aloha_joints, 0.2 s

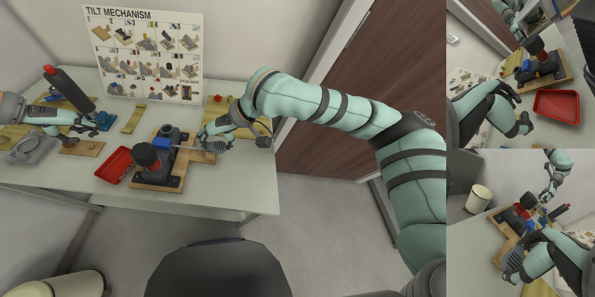R joints 79 53 -52 121 104 -77 25, 446 -25 89, 0 0 -100, 20 98 0, 54, tips 14 8 105, 20 74 105, 5 74 105. L joints 64 101 -50 110 145 -65 -31, 481 319 110, 0 0 -100, -39 92 0, 10, tips 14 -23 90, 15 -56 91, 5 -36 62. Torso joints 136. Base. Head -6 42. Camera 216 -8 441, 53 -8 -85, -10 -99 3
[1.123, 1.767, -0.865, 1.925, 2.531, -1.135, -0.536, 0.13, 0.014, -0.023, 0.090, 0.015, -0.056, 0.091, 0.005, -0.036, 0.062, 1.386, 0.931, -0.909, 2.111, 1.820, -1.343, 0.437, 0.67, 0.014, 0.008, 0.105, 0.020, 0.074, 0.105, 0.005, 0.074, 0.105, 0.136, 0.000, 0.000, 0.000, -0.106, 0.733]

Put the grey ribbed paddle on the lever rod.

[1.123, 1.766, -0.865, 1.925, 2.531, -1.135, -0.536, 0.13, 0.015, -0.022, 0.090, 0.015, -0.056, 0.091, 0.005, -0.036, 0.062, 1.381, 0.937, -0.909, 2.117, 1.814, -1.341, 0.445, 0.48, 0.015, 0.023, 0.103, 0.018, 0.067, 0.105, 0.005, 0.067, 0.104, 0.136, 0.000, 0.000, 0.000, -0.105, 0.733]
